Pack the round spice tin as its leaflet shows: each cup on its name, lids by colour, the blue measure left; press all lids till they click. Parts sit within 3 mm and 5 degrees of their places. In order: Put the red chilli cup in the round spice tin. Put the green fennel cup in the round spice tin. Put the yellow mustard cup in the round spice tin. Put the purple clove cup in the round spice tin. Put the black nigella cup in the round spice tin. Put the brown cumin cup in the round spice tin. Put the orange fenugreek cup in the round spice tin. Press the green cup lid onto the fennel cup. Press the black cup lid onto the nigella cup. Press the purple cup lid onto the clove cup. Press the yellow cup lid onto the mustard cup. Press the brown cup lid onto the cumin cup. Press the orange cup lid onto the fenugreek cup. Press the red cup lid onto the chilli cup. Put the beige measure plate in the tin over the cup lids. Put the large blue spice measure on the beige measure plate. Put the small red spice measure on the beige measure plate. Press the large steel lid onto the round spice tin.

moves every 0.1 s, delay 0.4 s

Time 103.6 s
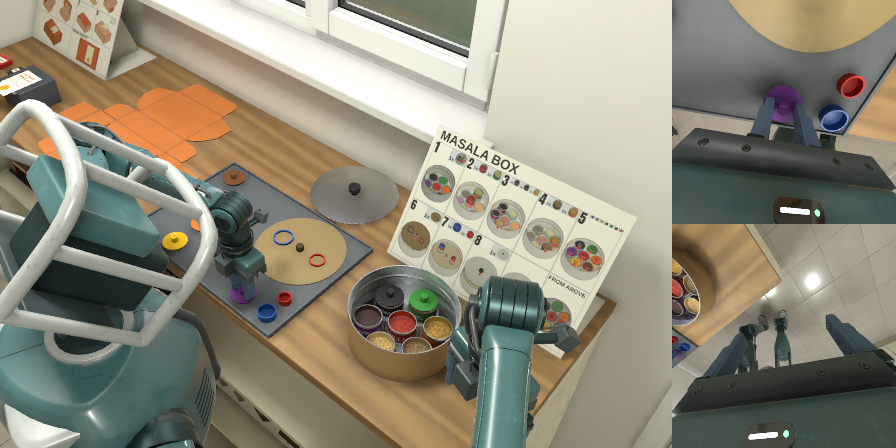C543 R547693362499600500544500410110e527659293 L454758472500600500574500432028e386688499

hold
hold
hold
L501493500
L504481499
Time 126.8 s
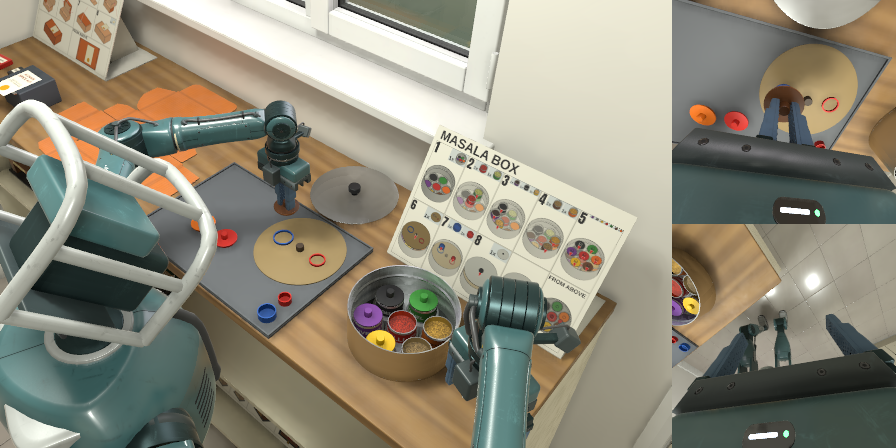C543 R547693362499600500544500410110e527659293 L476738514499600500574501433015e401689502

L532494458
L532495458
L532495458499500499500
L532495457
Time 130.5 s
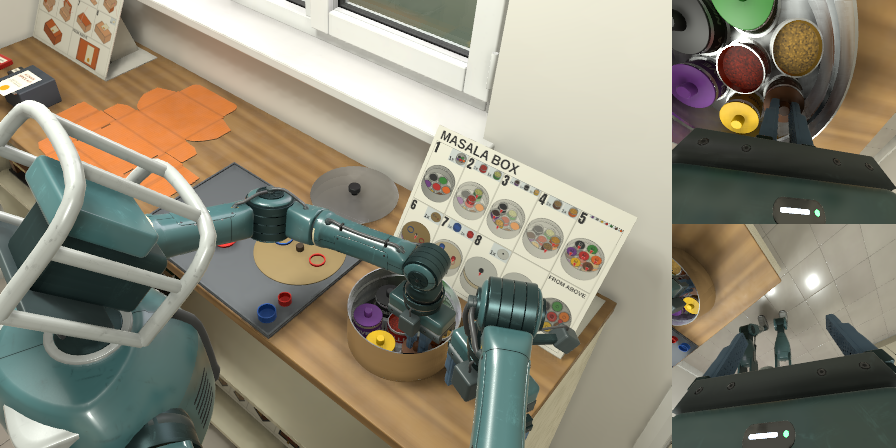C543 R547694362499600500544500410110e527659293 L539751432500600500574500433015e472700466

hold
hold
hold
L500500500500500500513
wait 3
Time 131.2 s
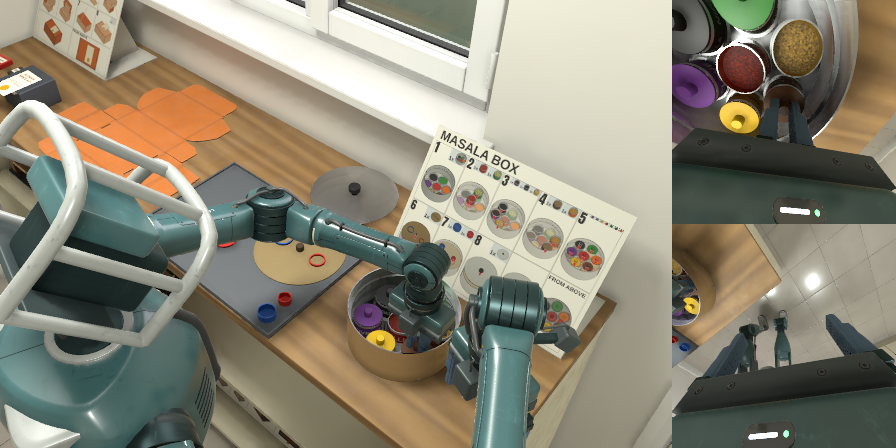C543 R547693362499600500544500410110e527659293 L539751432500600500574500433015e472700466

L500500500
L499490501
L497477502
L491469507
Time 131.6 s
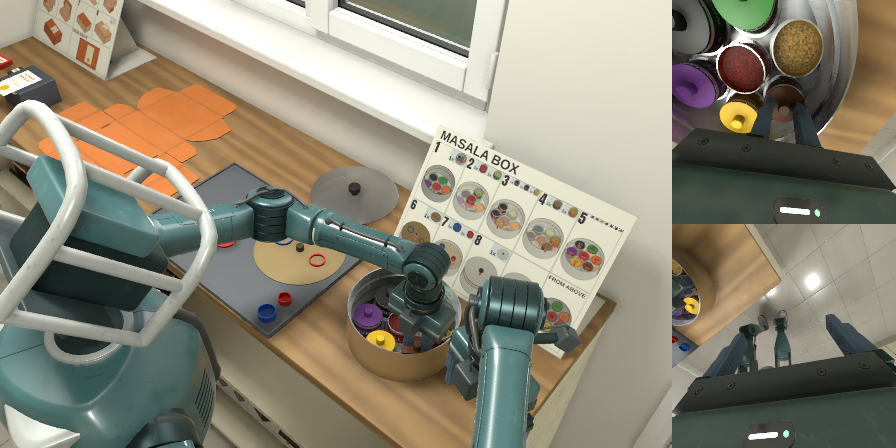C543 R547693362499600500544500410110e527659293 L539751432500600500574500433028e472700466

L484467513
L474473522500500501500
L466481528
L462490532
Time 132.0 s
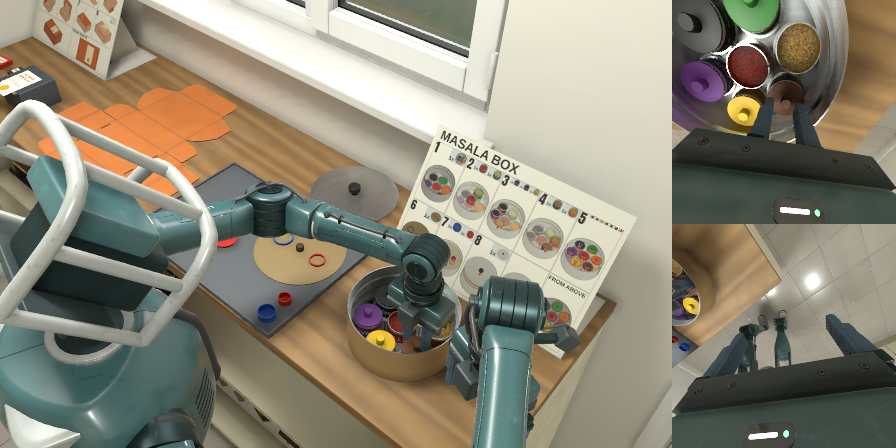C543 R547693362499600500544500410110e527659293 L538744432501600500574500432028e472698467

L460497533e463500533
L460502533e460499531
L460505532
L460506532
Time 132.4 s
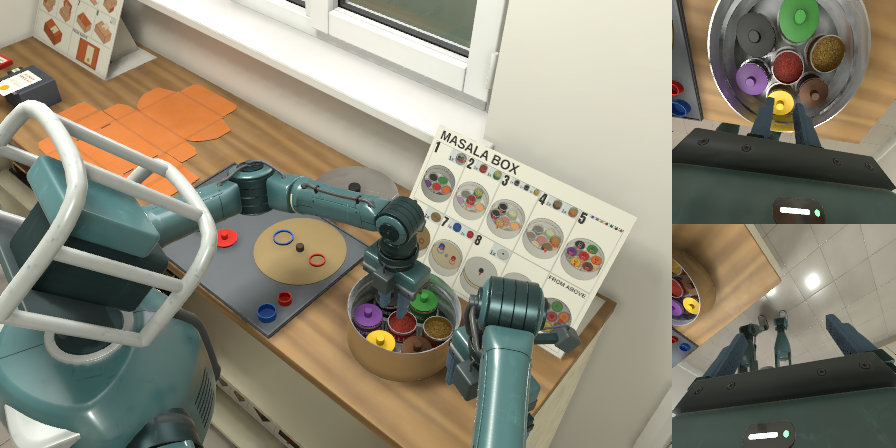C543 R547693362499600500544500410110e527659293 L525733443500600500574500432028e464695478

L460505533
L460505533
L460505533
L460505533
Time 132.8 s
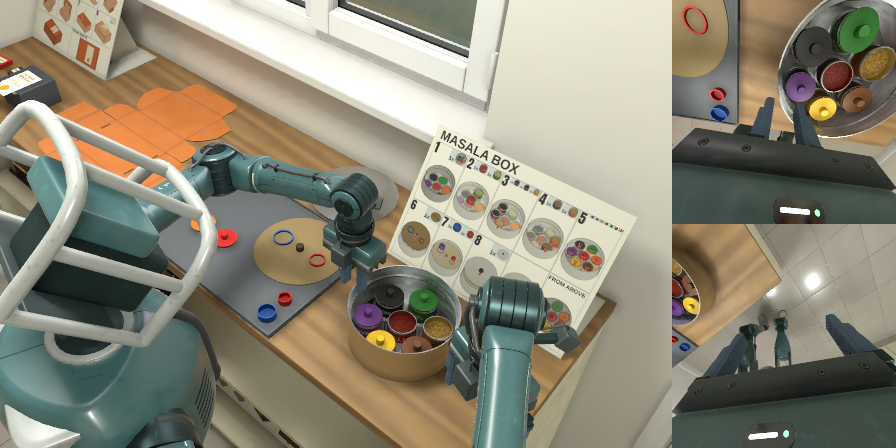C543 R547693362499600500544500410110e527659293 L508734457500600500574500432028e447695492

L460505533
L460505533
L461505532
L461505532
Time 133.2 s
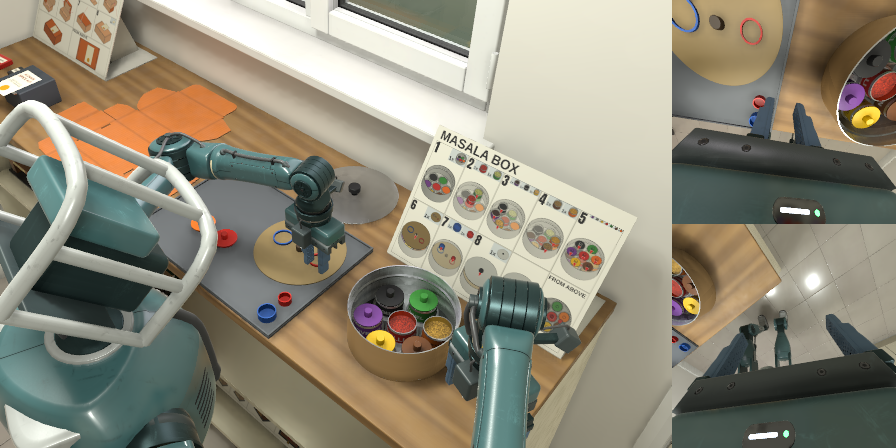C543 R547693362499600500544500410110e527659293 L490736471500600500574500432028e425695500

L460505533
L460505533
L460505532
L460505533
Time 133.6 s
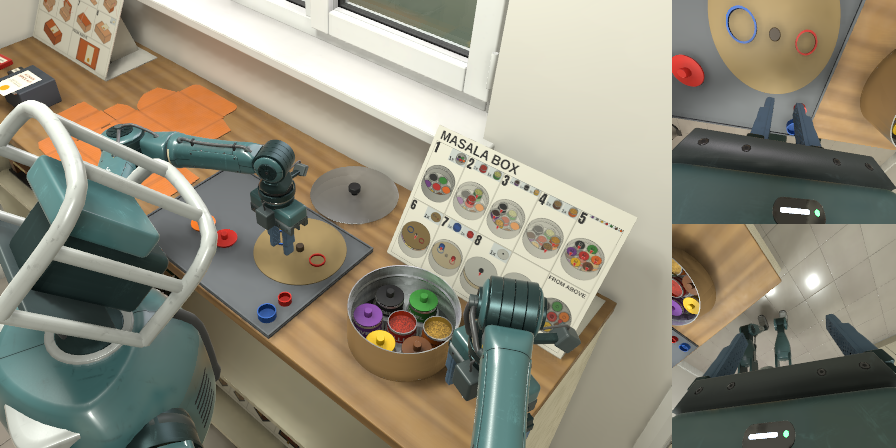C543 R547693362499600500544500410110e527659293 L472738486500600500574500432028e402691502

L461505533
L461507533
L461509532e474489485
L462511531e478491486
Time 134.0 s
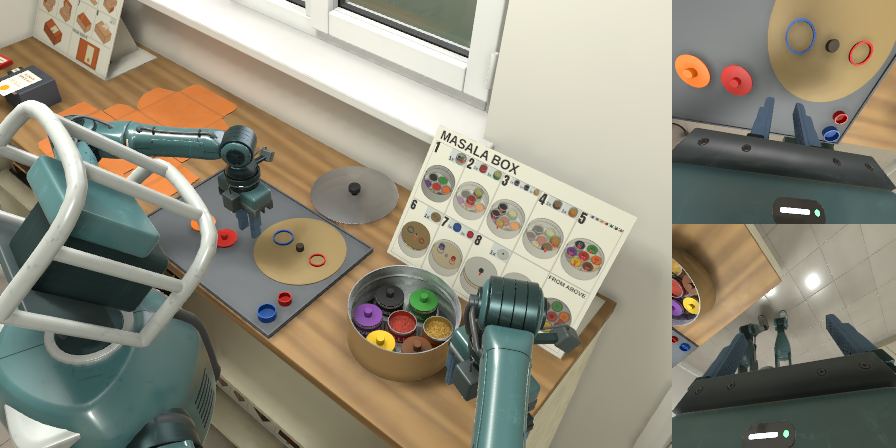C543 R547693362499600500544500410110e527659293 L454740500500600500574500432028e382683498

L465512529
L471513523
L480511517
L489507509
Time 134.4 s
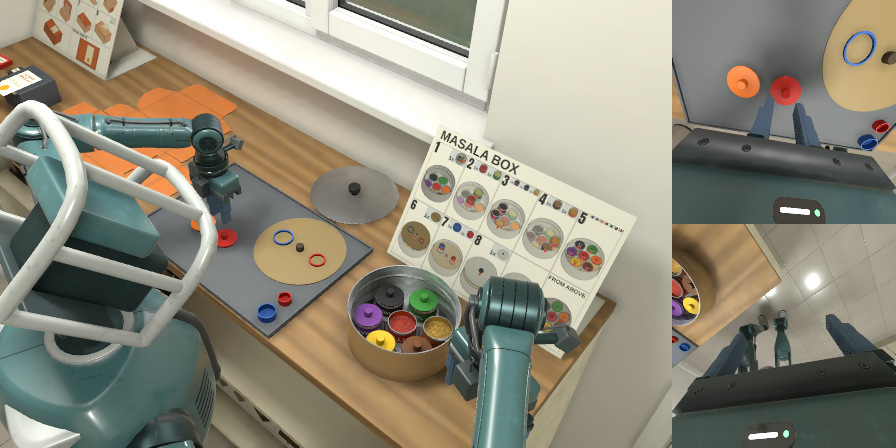C543 R547693362499600500544500410110e527659293 L437744514500600500574500432028e368676491

hold
hold
L500500500
L500501500
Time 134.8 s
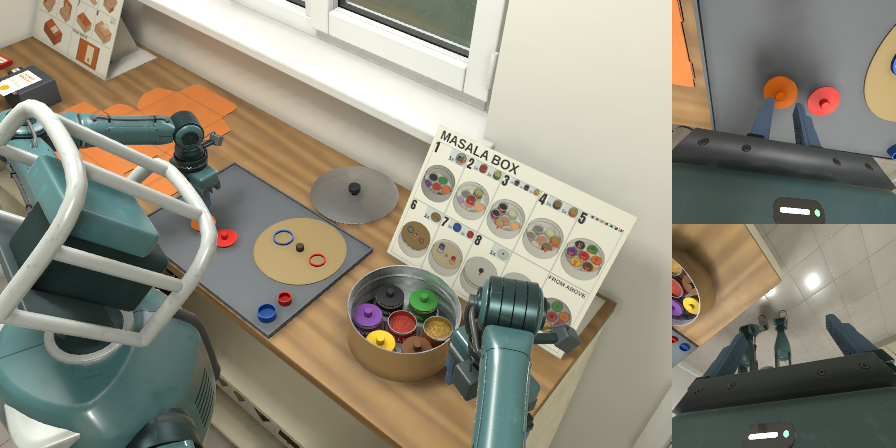C543 R547693362499600500544500410110e527659293 L425749523500600500574500432028e364673487

L500508501
L501517501
L501519501
L500515501
L500509500
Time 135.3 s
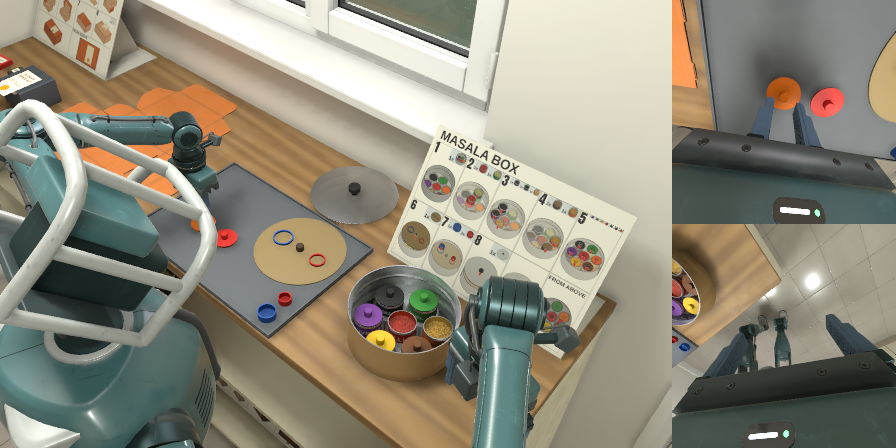C543 R547693362499600500544500410110e527659293 L425750524500600500574500432028e363673487

L500505500
hold
L500501500
hold
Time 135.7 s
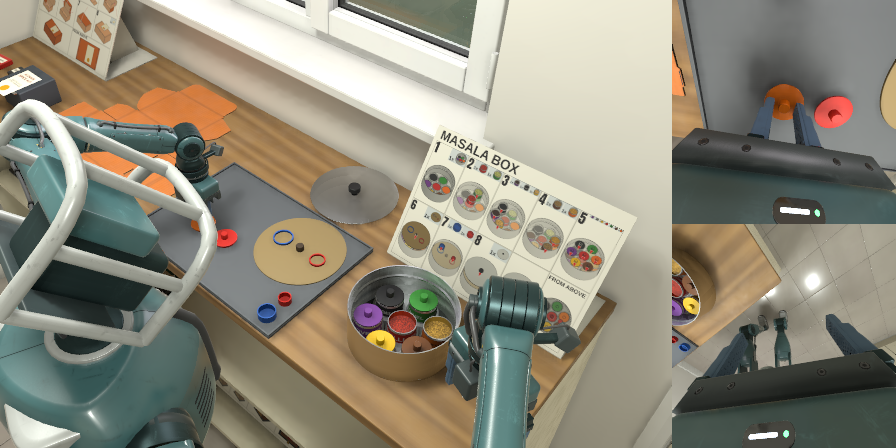C543 R547693362499600500544500410110e527659293 L425757524500600500574500432028e365674489

hold
L500500500500500500472
hold
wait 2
L500499500
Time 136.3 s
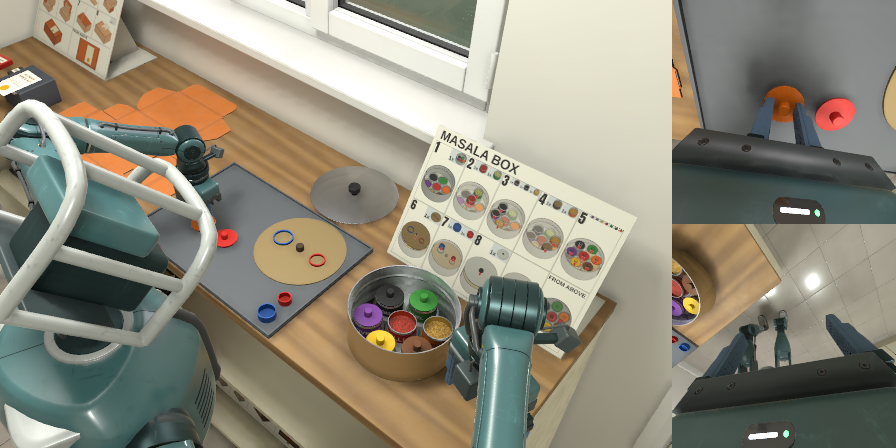C543 R547693362499600500544500410110e527659293 L425758524500600500574500432028e366674489

L503489498
L507475496
L517469489
L529470481
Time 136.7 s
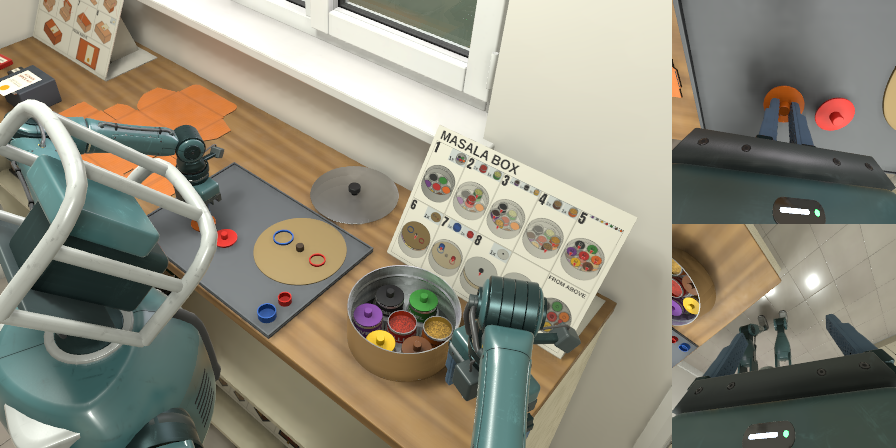C543 R547693362499600500544500410110e527659293 L425758524500600500574500432015e366674489

L538477476
L543484473
L545490471
L546493470
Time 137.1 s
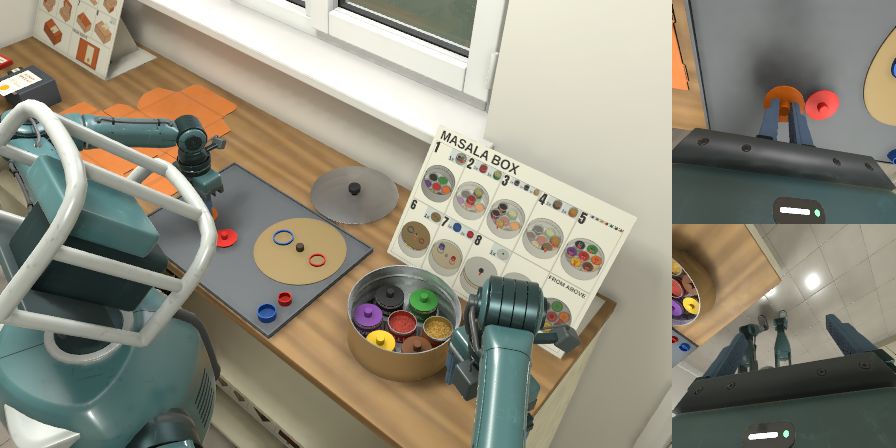C543 R547693362499600500544500410110e527659293 L429749522500600500574500433015e365674489

L546494470
L546494471
L545495470
L545495470e549516508
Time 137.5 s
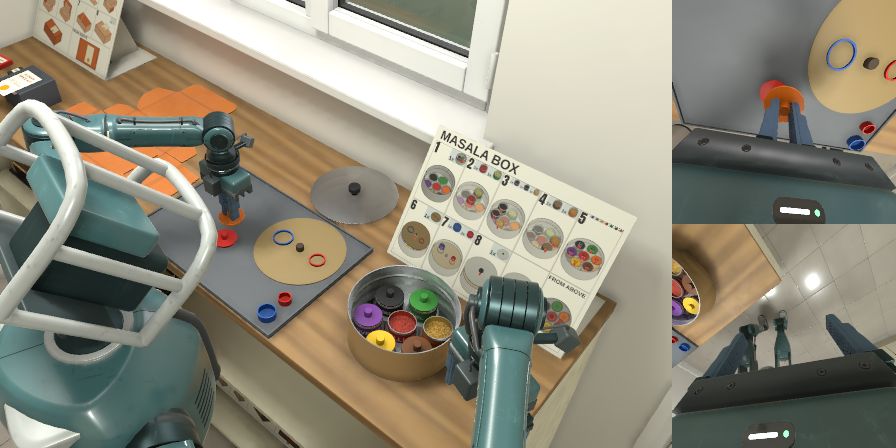C543 R547693362499600500544500410110e527659293 L447741510500600500574500432015e375679495

L546494471e551512505
L546494471e551509502
L545494470
L545494470
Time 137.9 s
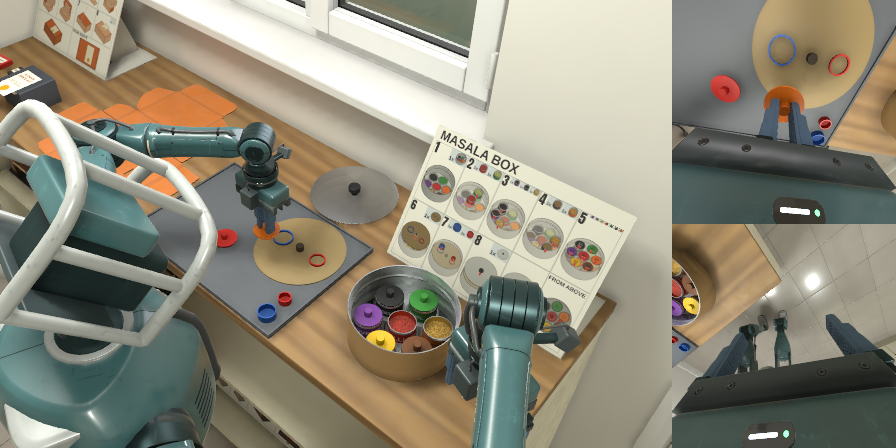C543 R547693362499600500544500410110e527659293 L465739499500600500574500432015e393688501

L546494470
L546494471
L545494471
L545494471
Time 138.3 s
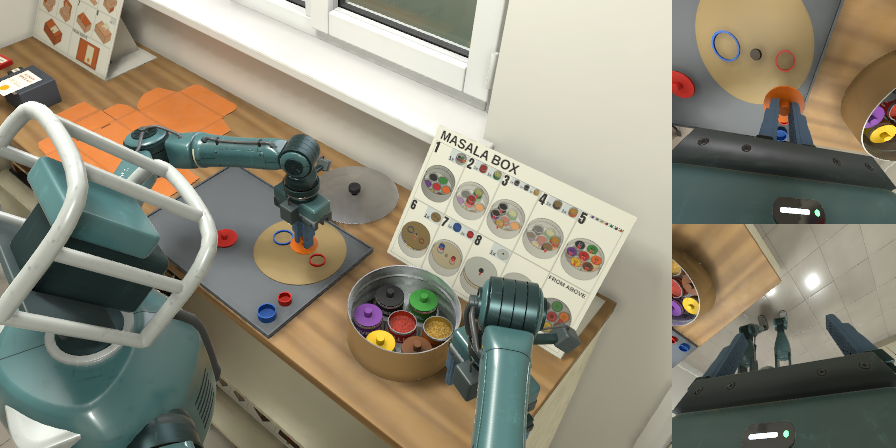C543 R547694362499600500544500410110e527659293 L488736484499600500574500433015e416693502

L546495470
L546495470
L546497471
L546499471
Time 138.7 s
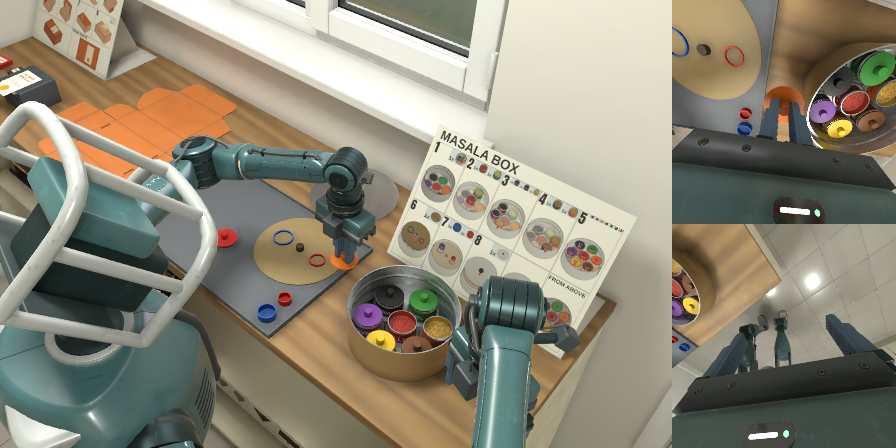C543 R547693362499600500544500410110e527659293 L508733471499600500574500433015e440695495

L544503472e538490462
L542506473
L535508478
L525510485
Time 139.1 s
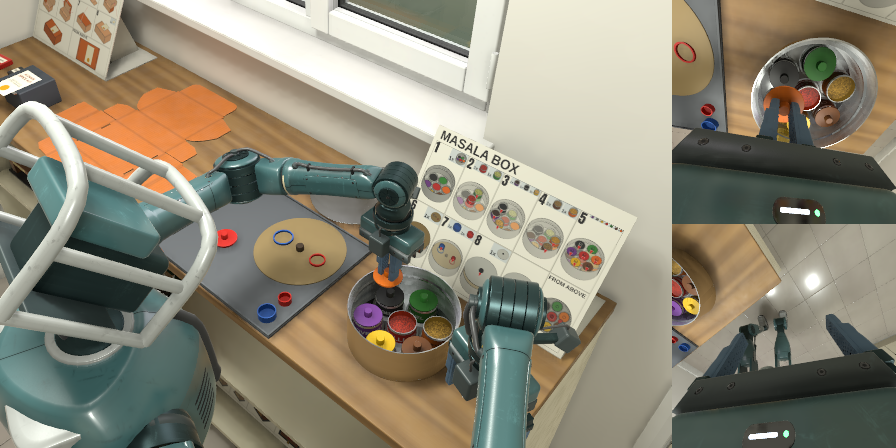C543 R547693362499600500544500410110e527659293 L529731458499600500574500433015e460693482

L514507493
L505503498
hold
hold
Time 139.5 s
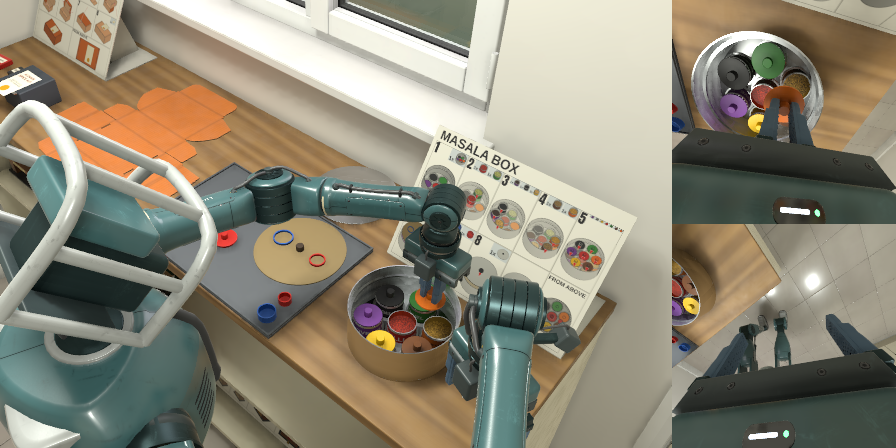C543 R547693362499600500544500410110e527659293 L546733446499600500574501433015e475690465

L500512500
L500523499
L500528500
L500527500
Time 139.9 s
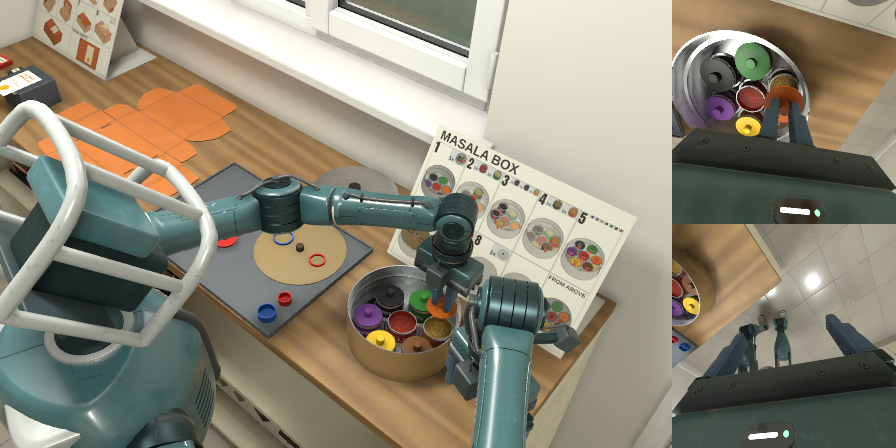C543 R547693362499600500544500410110e527659293 L550735444500600500574500432015e478690461

L500521500
L500514500
L500512500
L500513500
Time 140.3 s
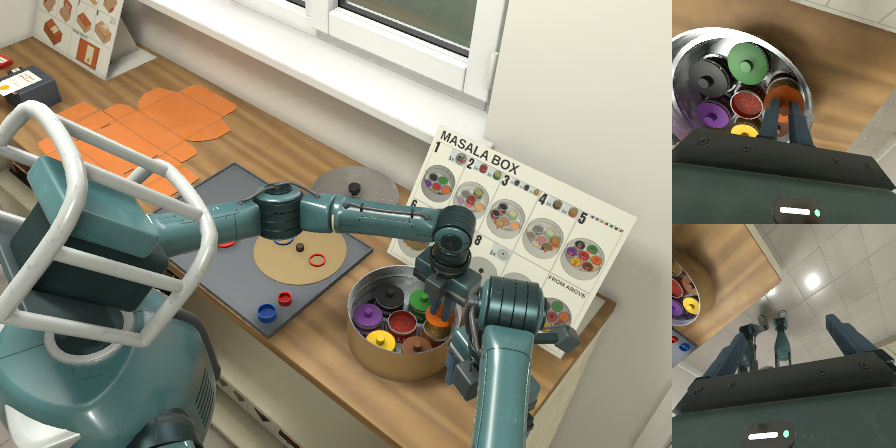C543 R547693362499600500544500410110e527659293 L550743444500600500574500432015e477694460

L500515500
L500520500500500500500
hold
L500519500
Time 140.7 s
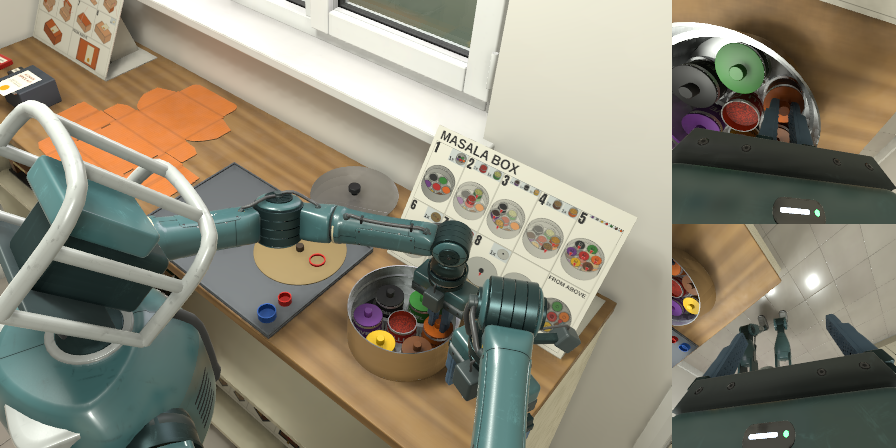C543 R547693362499600500544500410110e527659293 L550750444500600500574500433015e477697460

L500512500
L500505500
L500503500
hold
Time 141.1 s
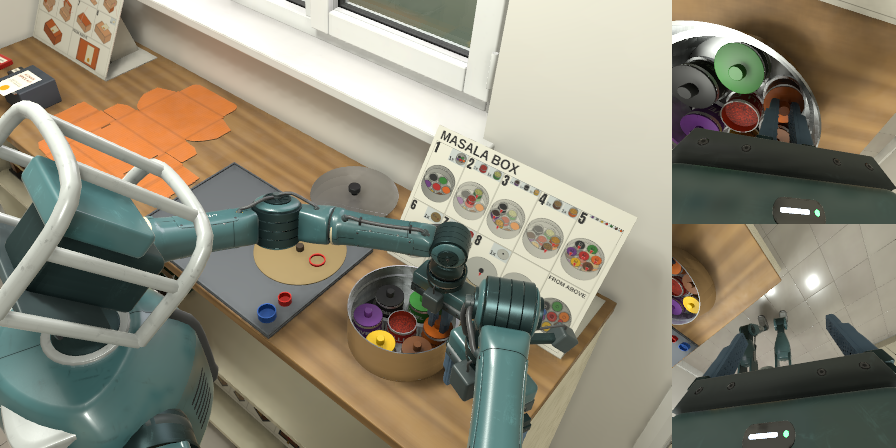C543 R546693362500600500544500410110e527659293 L550751444501600500574500433015e477698459

hold
hold
L500500500500500500500
hold
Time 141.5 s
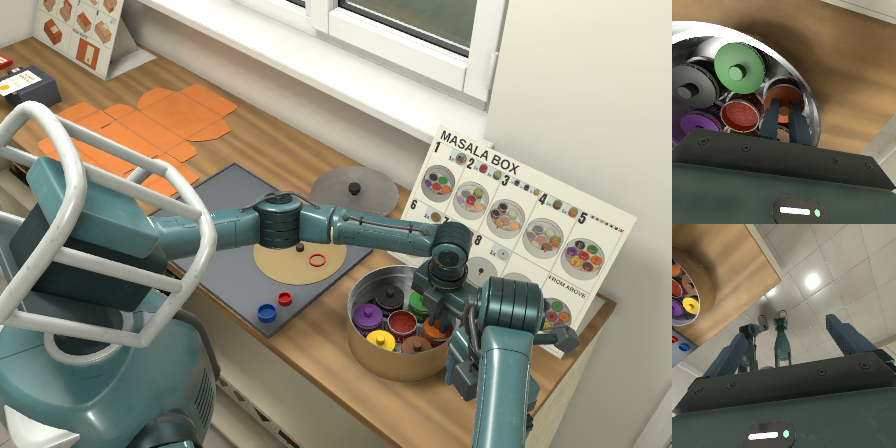C543 R547693362499600500544500410110e527659293 L550751444500600500574500433015e477698460

hold
hold
L500500500500500500513
hold
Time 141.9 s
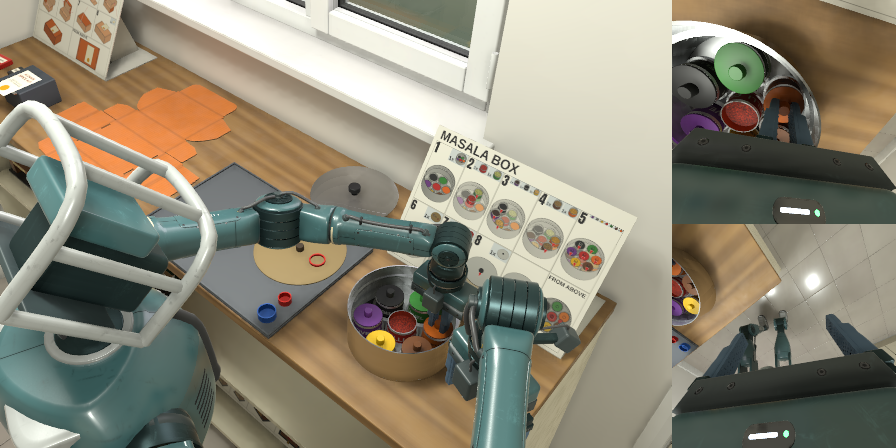C543 R547693362499600500544500410110e527659293 L550751444500600500574500432015e477698460

L500501500
hold
L500500500
L499490501
L497477502
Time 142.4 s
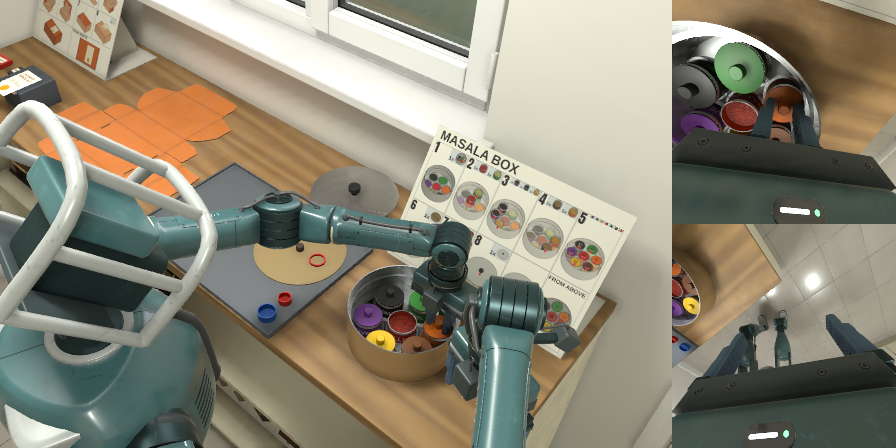C543 R547693362499600500544500410110e527659293 L550751444500600500574500432026e477698460

L490468507
L480466512
L468473520
L459483525
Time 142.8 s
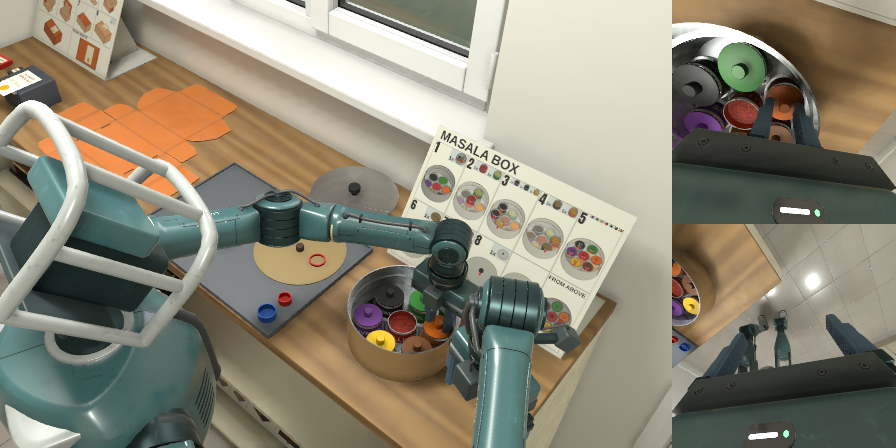C543 R547693362499600500544500410110e527659293 L550747445500600500574500432028e477697460

L455493528e464504540
L454500528499500501500e461504537
L453503528
L453505528
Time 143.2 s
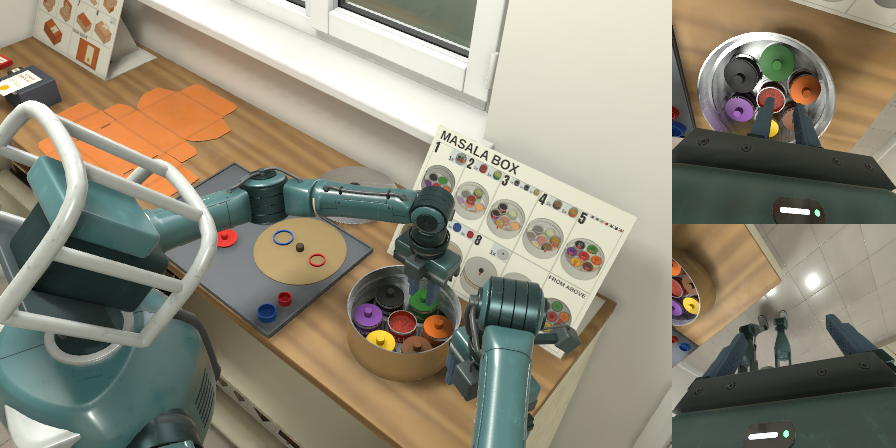C543 R547693362499600500544500410110e527659293 L539735451501600501574500432028e470694471

L453507528
L453507528
L454506529
L454506529
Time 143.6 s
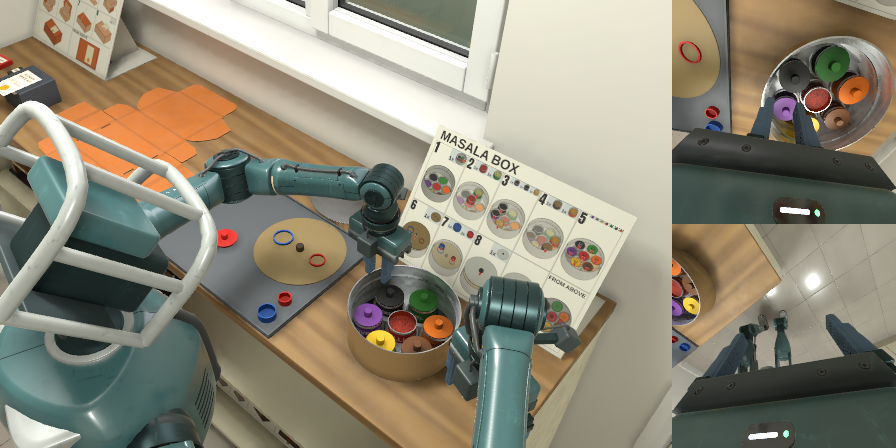C543 R547693362499600500544500410110e527659293 L519734463501600500574500432028e453696488

L454506528
L454506528
L454506528
L454505528
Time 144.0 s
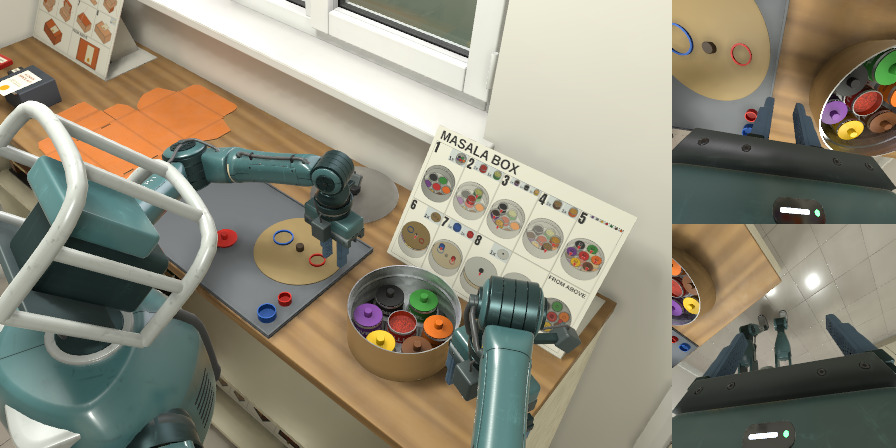C543 R547693362499600500544500410110e527659293 L501736474501600500574499432028e431698498

L454505528
L455506528
L455508528
L455509528
